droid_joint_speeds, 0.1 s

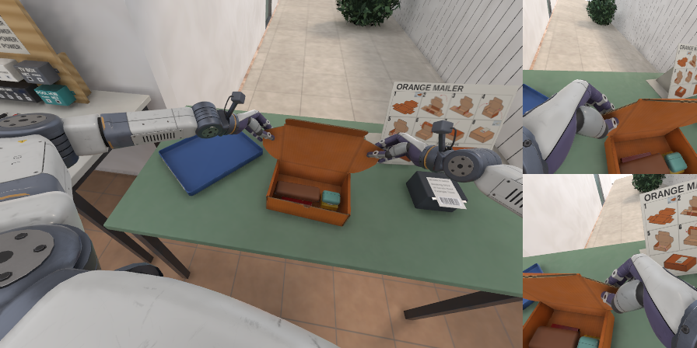R joints 76 44 -90 86 93 -21 49, 662 -90 967, -3 76 -65, 100 4 0, 0, tips 15 38 124, 21 50 125, 4 52 124, -12 52 121, -27 49 109. L joints 68 65 -83 104 56 -22 88, 614 212 968, 20 -74 -64, -97 -26 0, 0, tips 15 -38 124, 21 -51 125, 5 -51 125, -13 -50 122, -28 -49 109. Torso joints 704. Base. Head 24 51. Camera 119 30 1410, 58 25 -77, 40 -92 0

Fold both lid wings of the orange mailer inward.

[-0.19, 0.14, 0.18, 0.40, -1.62, -0.13, 1.69, 1.00, 0.000, 0.000, 0.000, 0.000, 0.000, 0.000, 0.000, 0.000, 0.000, 0.000, 0.000, 0.000, 0.000, 0.000, 0.000, -0.53, 0.01, 0.52, 0.42, -1.28, -0.58, 1.20, 1.00, 0.000, 0.000, 0.000, 0.000, 0.000, 0.000, 0.000, 0.000, 0.000, 0.000, 0.000, 0.000, 0.000, 0.000, 0.000, -0.001, 0.000, 0.000, 0.00, 0.00, 0.00]
